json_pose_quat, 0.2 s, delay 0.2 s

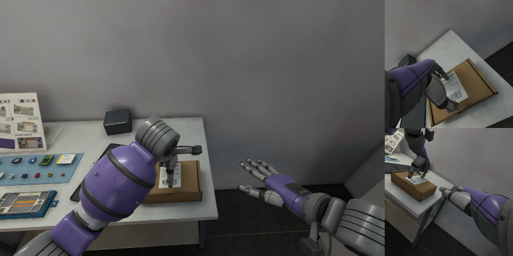R 415 -171 103, 16 22 -96, 94 26 22, 49, tips 69 88 87, 34 146 93, 6 157 98, -23 148 93. L 522 68 80, -19 2 -98, -98 -8 19, 45, tips 15 -5 124, 15 -87 125, 7 -43 74, -10 -40 66. Base. Camera 189 0 548, 76 0 -65, 0 -100 0
{"right": {"position": [0.415, -0.171, 0.103], "rotation": [0.003, -0.592, -0.794, -0.139], "gripper": 0.049, "thumb": [0.069, 0.088, 0.087], "index": [0.034, 0.146, 0.093], "middle": [0.006, 0.157, 0.098], "ring": [-0.023, 0.148, 0.093]}, "left": {"position": [0.522, 0.068, 0.080], "rotation": [0.060, 0.730, -0.676, -0.077], "gripper": 0.045, "thumb": [0.015, -0.005, 0.124], "index": [0.015, -0.087, 0.125], "middle": [0.007, -0.043, 0.074], "ring": [-0.010, -0.040, 0.066]}, "base": [0.000, 0.000, 0.000]}

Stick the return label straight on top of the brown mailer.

{"right": {"thumb": [0.068, 0.087, 0.086], "index": [0.034, 0.147, 0.093], "ring": [-0.023, 0.149, 0.093]}, "left": {"position": [0.517, 0.082, 0.109], "rotation": [0.048, 0.732, -0.677, -0.067], "gripper": 0.046, "index": [0.016, -0.089, 0.125], "middle": [0.007, -0.044, 0.073]}}
